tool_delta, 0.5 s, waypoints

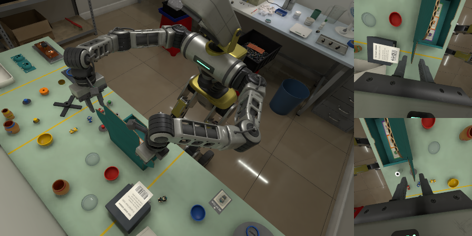R -233 621 486, 11 99 -9, -66 0 -75, 32. L -10 621 291, -11 99 10, 67 0 75, 31. Base. Camera 833, 10 80 59, 99 -13 0

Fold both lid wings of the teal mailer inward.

R499500542 L500500542501499498500 B500500500
